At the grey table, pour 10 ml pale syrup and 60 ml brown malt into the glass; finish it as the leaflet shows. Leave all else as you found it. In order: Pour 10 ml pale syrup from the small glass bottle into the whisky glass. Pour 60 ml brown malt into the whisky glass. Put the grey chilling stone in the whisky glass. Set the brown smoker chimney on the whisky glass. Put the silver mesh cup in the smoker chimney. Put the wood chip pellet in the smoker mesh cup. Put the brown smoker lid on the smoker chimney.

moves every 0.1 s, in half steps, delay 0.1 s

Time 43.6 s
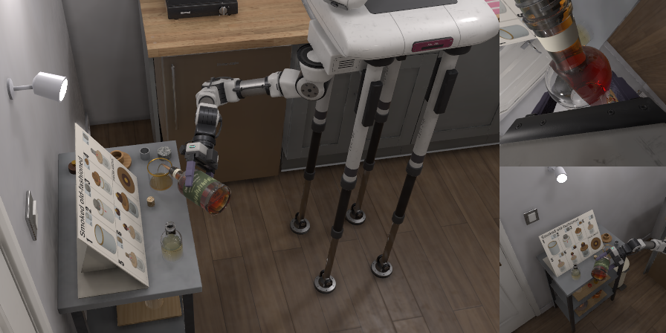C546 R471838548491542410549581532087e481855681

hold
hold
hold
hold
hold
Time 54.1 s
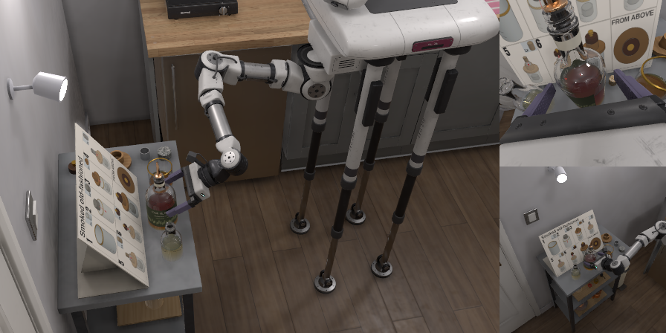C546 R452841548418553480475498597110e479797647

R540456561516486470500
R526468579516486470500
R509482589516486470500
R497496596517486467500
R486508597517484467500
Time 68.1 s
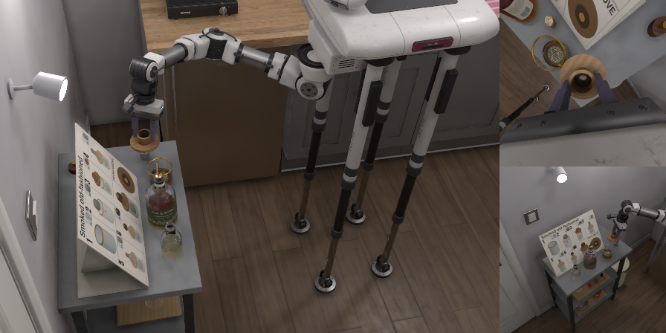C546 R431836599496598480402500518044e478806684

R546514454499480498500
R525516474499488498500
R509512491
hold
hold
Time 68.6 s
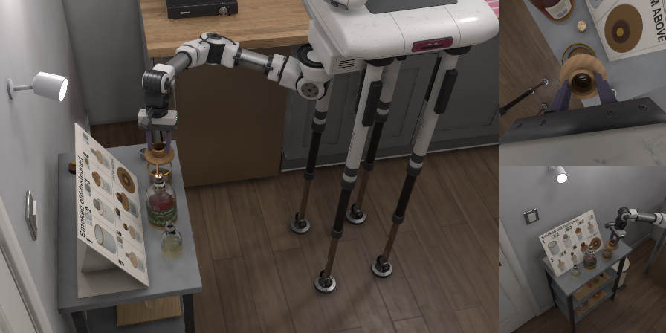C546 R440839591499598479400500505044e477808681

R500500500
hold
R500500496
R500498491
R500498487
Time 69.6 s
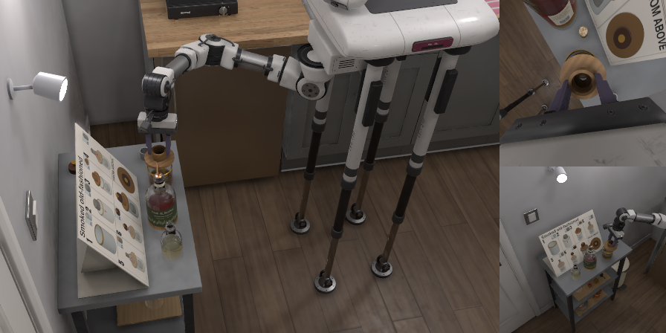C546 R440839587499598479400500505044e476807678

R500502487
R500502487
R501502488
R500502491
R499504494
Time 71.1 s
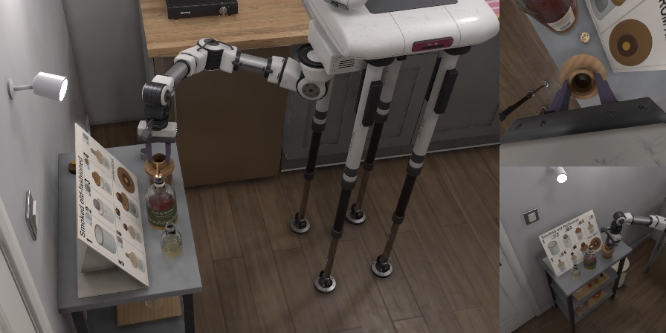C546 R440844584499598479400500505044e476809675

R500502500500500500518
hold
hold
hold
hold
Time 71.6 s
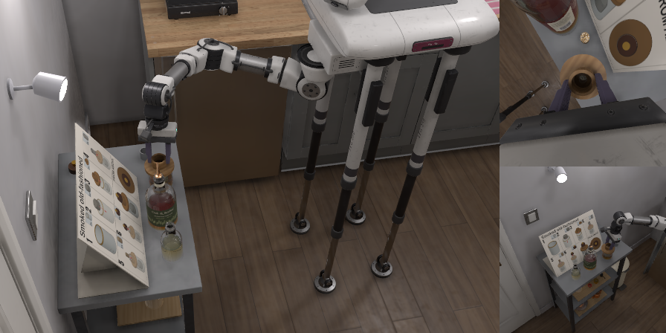C546 R440844584499598479400500505058e476810675

hold
hold
hold
R500486500
R499472503
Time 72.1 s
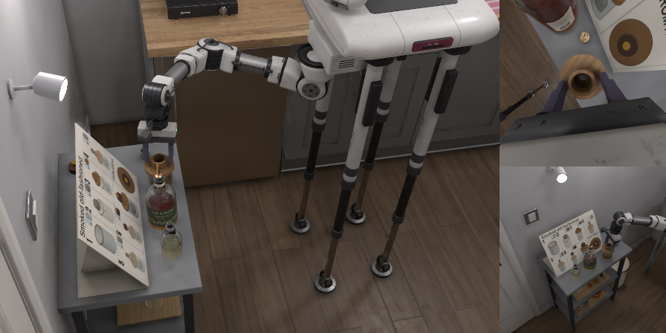C546 R440843584499598479400500505062e476809675

R495460516
R488458535
R474472564
R465492585
R458518595
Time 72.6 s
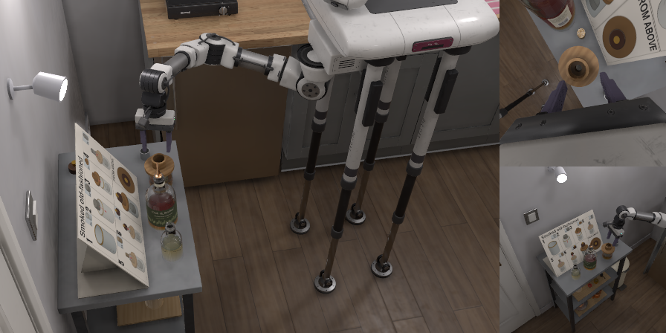C546 R435836595499598479400500505062e478806682

R456536591
R455554583
R457564571
R467560550e505540527
R478544531
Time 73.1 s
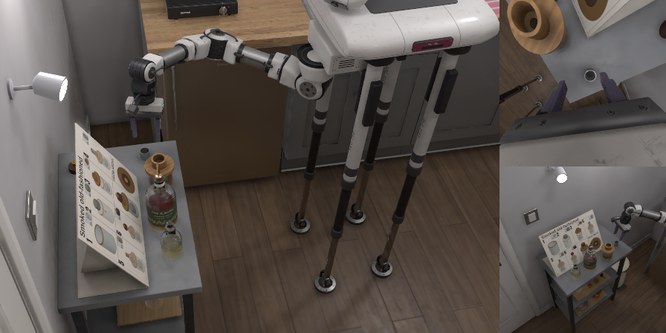C546 R426847614499598479400500505062e480814695

R491524513
R496508506
hold
R500500500
R502504499500500500494
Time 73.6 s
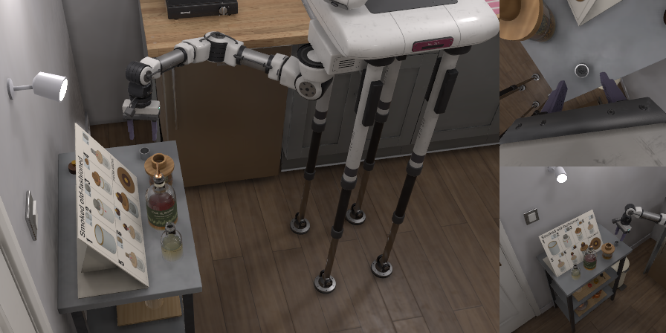C546 R424852617499598479400500505062e480817696

R502518495
R501536493
R501550488
R501552488
R500542491
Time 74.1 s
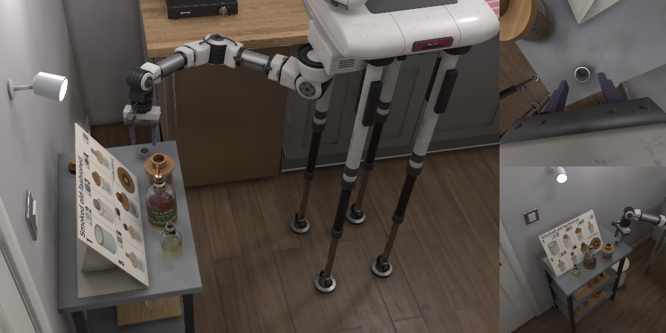C546 R424859615499598479400500505056e480821695

R500526496
R501514497
hold
hold
hold
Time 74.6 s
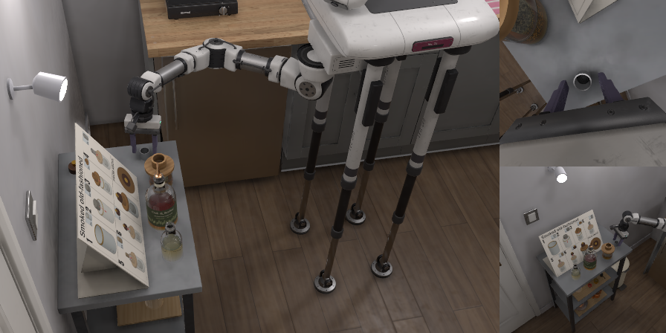C546 R424865614499598479400500505056e480823695

R498498501500500500470
hold
R500500500
hold
hold
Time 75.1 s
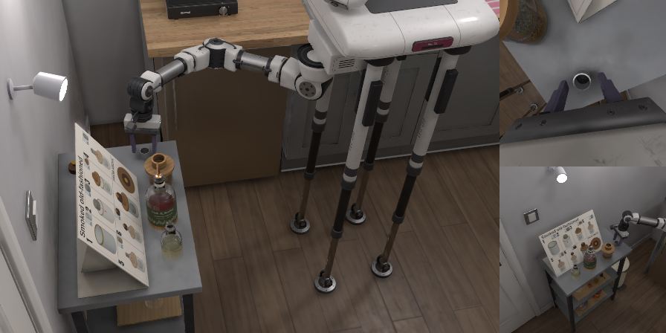C546 R424864614499598479400500505056e480823695

hold
hold
hold
hold
hold
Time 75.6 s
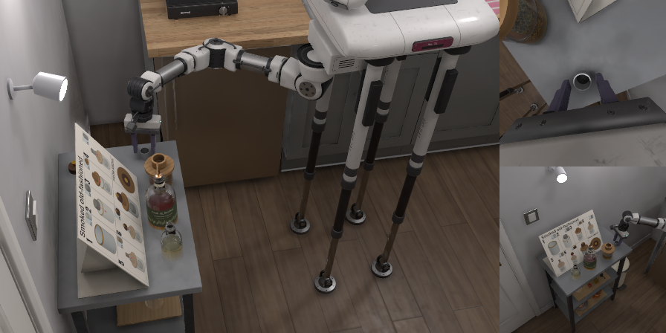C546 R424864614499598479400500505033e480823695

hold
hold
hold
hold
R501484497
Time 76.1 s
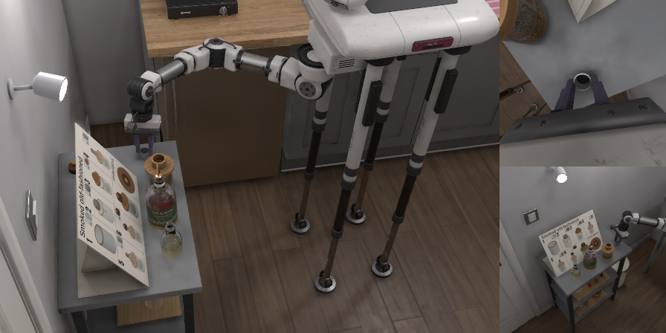C546 R424864614499598479400500505030e480823695

R504462494
R510432479
R516412465
R520402452
R523402444
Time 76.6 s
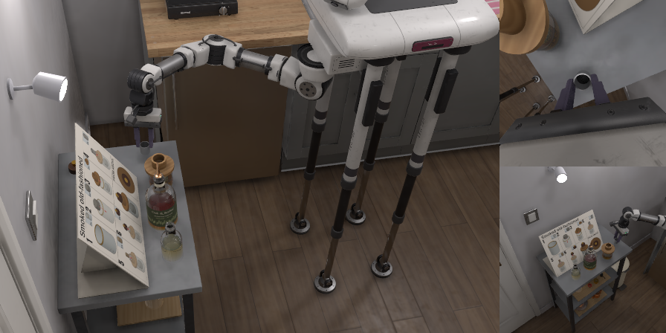C546 R426850609499598479400500505030e479813690

R528408436
R535418431
R544442424
R552466425
R543494443
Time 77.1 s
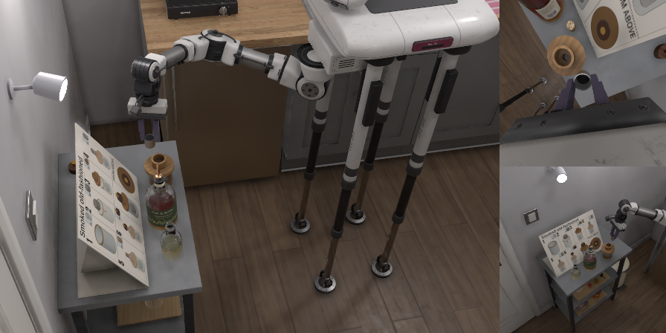C546 R435830592499598479400500505030e477802677

R525510465
R509514487
hold
hold
hold
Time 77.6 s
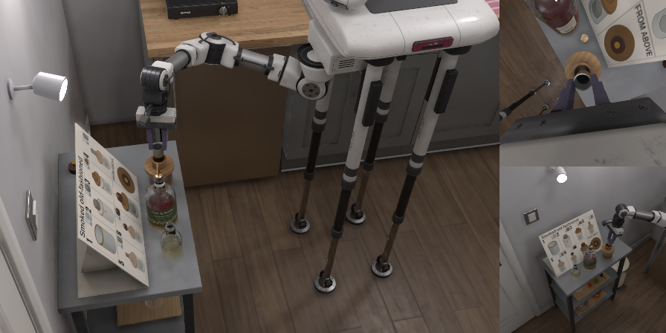C546 R440831585499598479400500505030e477803675

R501502497
R502506495
R501508493
R501508493
R501510493
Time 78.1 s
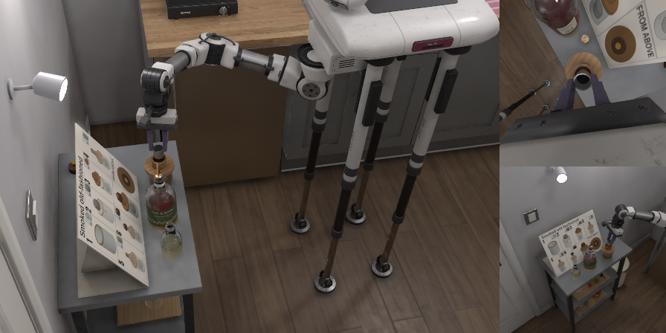C546 R440832584499598479400500505030e477803674

R500510496
R499512498
R500512500
R500512500
R500512500
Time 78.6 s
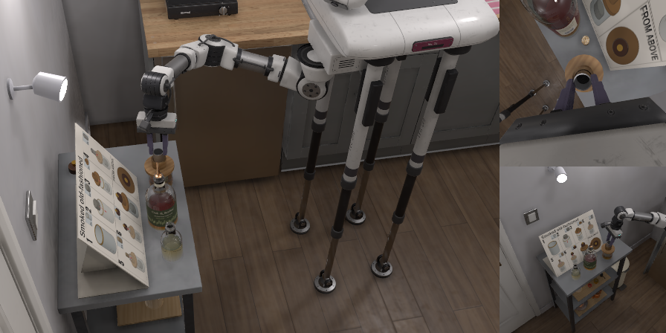C546 R440835583499598479400500505030e476805674

R500512500
R500512500
R500512500
R500512500
R500512500
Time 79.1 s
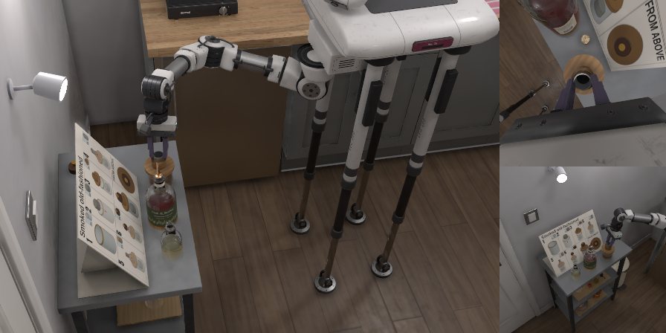C546 R440838583499598479400500505030e476807675

R500510500
hold
hold
R500500500
hold
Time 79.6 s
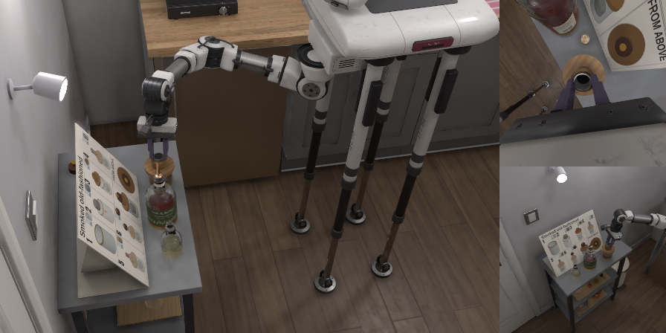C546 R440839583499598479400500505030e476807675

hold
hold
R500500500500500500516
hold
hold
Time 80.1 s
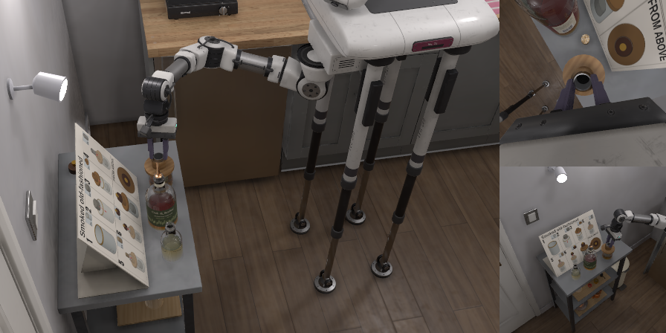C546 R440839583499598479400500505037e476807675

hold
hold
hold
R500496500
R500490500
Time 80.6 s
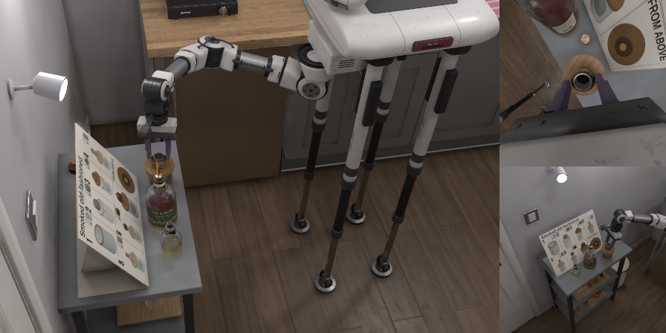C546 R440839583499598479400500505046e476807675

R496476497
R493464490
R481456471503496501500
R469460451504490500500
R462478429507484501500
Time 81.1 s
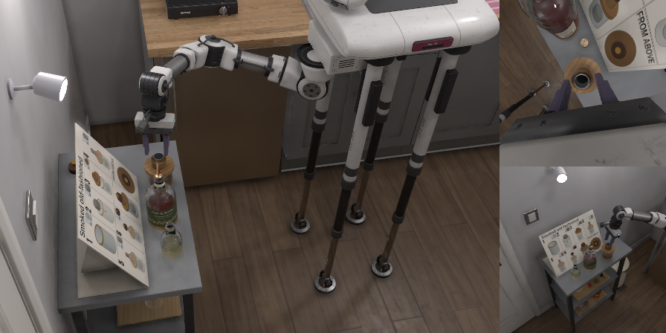C546 R436831578500598480400500502046e476802665

R465504421507482501500
R479540432508480503500
R494570452508480503500
R503590476507482501500
R508592494507484501500
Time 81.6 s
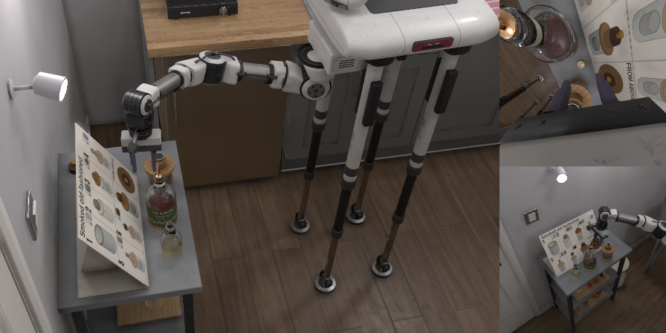C546 R432839564502599487401500486046e477805645

R507574505505488502500
R504550504503492501500
R503524501
hold
hold
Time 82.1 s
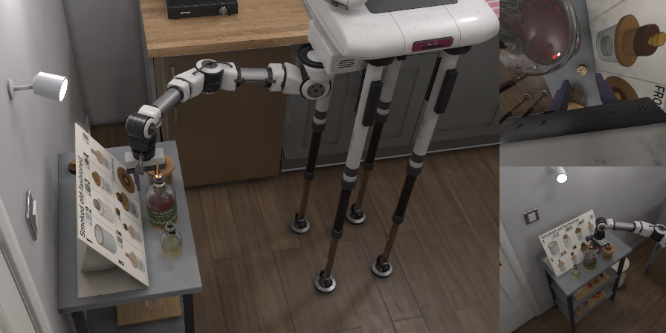C546 R433853564502599490402500479046e476810647

hold
hold
R502518499
R503538496
R502554495
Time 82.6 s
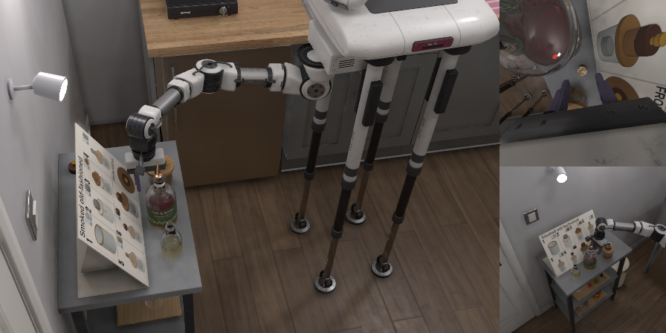C546 R434855564502599490402500479046e476812647

R502554495
R501544497
R501530497
hold
hold
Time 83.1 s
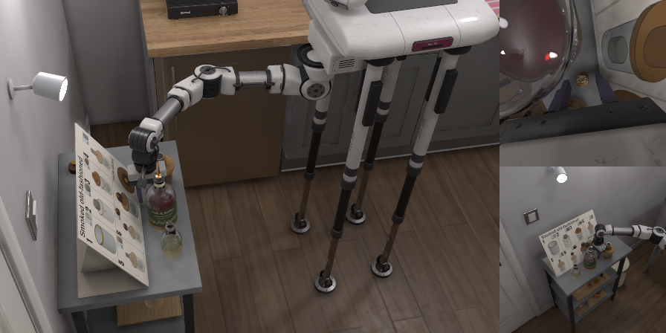C546 R434866563502599490402500479046e475817648

R500500500
hold
R500500500500500500471
R500500500
hold
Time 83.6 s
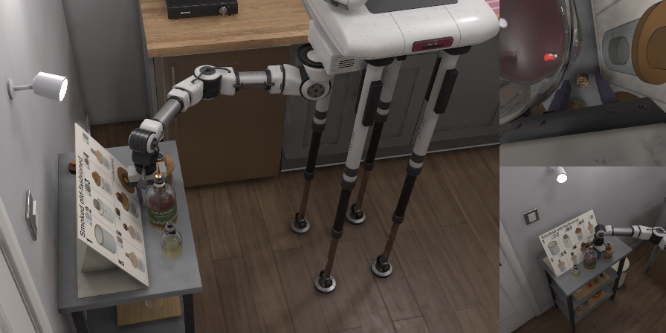C546 R434866563502599490402500479040e475817648

hold
hold
hold
hold
hold
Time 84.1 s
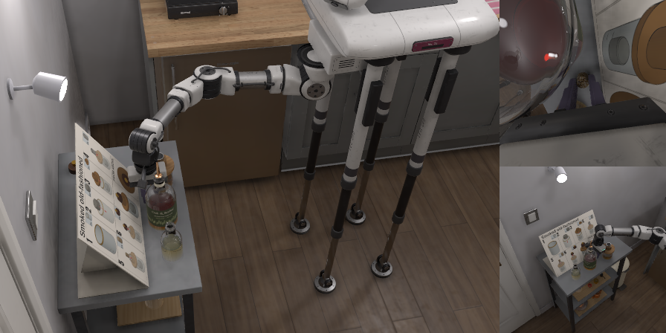C546 R434866563502599490402500479022e475817648

R500490500
R498476501500504500500
R495452498500512500500
R491436496500520500500
R487422493500528500500
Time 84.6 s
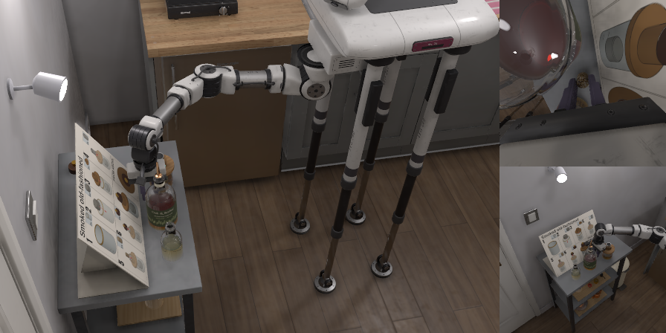C546 R433859563502599490401500484022e476812646

R484414495500534500500
R484410499501538502500
R487412506501538502500
R497418521500538500500
R506428539500538500500
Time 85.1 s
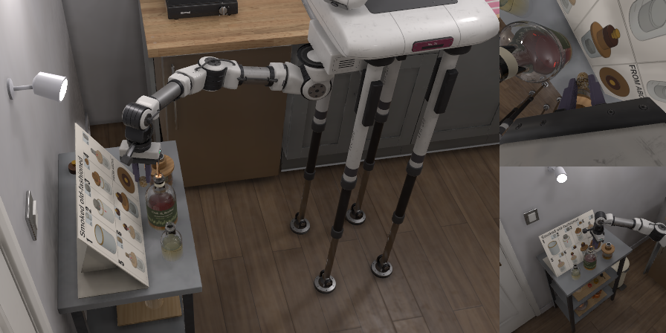C546 R430838563498599490401500515022e479801643

R523446558500538500500
R535466570500538500500
R541486576500536500500
R540500570500532500500e497500587
R530512550501524497500
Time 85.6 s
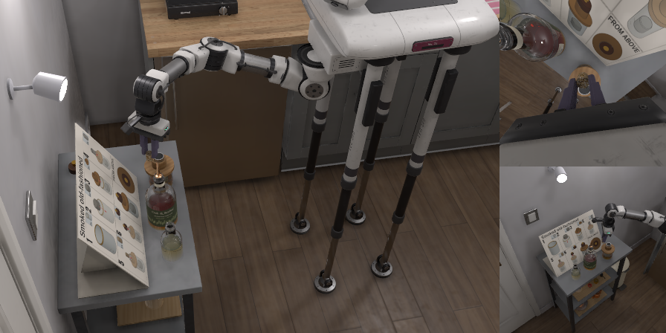C546 R437828579494599490412499547022e478796664

R518516527501514497500
R507514510
hold
hold
hold
